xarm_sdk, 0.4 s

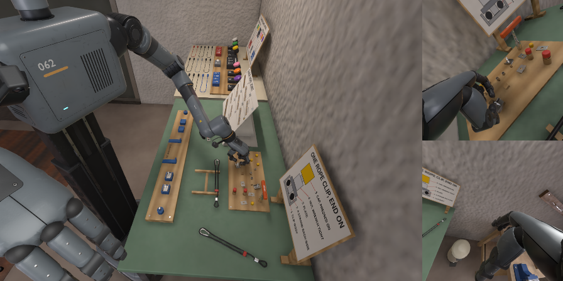R 477 -283 532, 0 0 -100, 100 0 0, 96, tips 17 -13 122, 29 106 123, 6 107 125, -18 107 121. L 484 355 34, 0 0 -100, -98 -19 0, 4, tips 17 -32 107, 25 -61 109, 6 -44 75, -13 -41 66. Base. Camera 671 -300 794, -34 65 -68, 88 47 2
right.set_servo_cartesian([477.3, -282.6, 531.6, -180.0, 0.0, 90.0])
right.set_gripper_position(850)
right.move_thumb(16.8, -12.7, 121.9)
right.move_index(29.1, 106.0, 123.5)
right.move_middle(5.6, 107.0, 124.6)
right.move_ring(-18.0, 106.8, 121.1)
left.set_servo_cartesian([484.2, 354.9, 33.9, -179.7, 0.1, -79.2])
left.set_gripper_position(39)
left.move_thumb(17.3, -31.6, 107.5)
left.move_index(25.2, -61.2, 108.9)
left.move_middle(5.6, -43.7, 74.8)
left.move_ring(-13.2, -40.7, 66.2)
base.move(0.0, 0.0, 0.0)

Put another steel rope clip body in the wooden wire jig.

right.set_servo_cartesian([477.2, -282.8, 531.5, -180.0, 0.0, 90.0])
left.set_servo_cartesian([484.3, 354.9, 30.8, -179.7, 0.0, -79.1])
left.set_gripper_position(26)
left.move_thumb(17.3, -34.1, 107.5)
left.move_index(25.2, -58.7, 108.9)
left.move_middle(5.6, -43.8, 74.4)
left.move_ring(-13.3, -40.7, 65.6)
